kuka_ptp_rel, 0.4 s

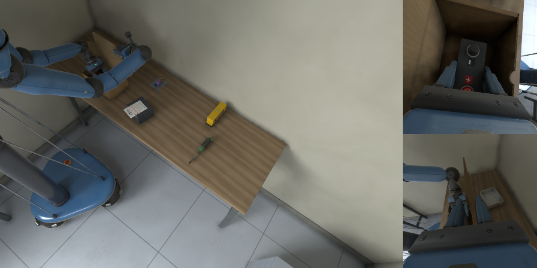R joints 3 35 62 65 -96 95, 636 -44 291, -1 91 -42, 100 1 -1, 30. L joints -4 22 55 36 -77 86, 553 57 51, -1 -57 -82, -100 0 1, 59. Torso joints 800. Base. Camera -37 -975 1251, 46 23 -86, 58 -81 10

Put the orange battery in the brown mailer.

R: PTP_REL {A1 -1.33, A2 0.10, A3 -0.46, A4 -0.20, A5 1.53, A6 0.17}
R: GRIP(0.0)
L: PTP_REL {A1 0.01, A2 1.11, A3 -2.96, A4 0.16, A5 1.27, A6 -0.96}
L: GRIP(77.7)
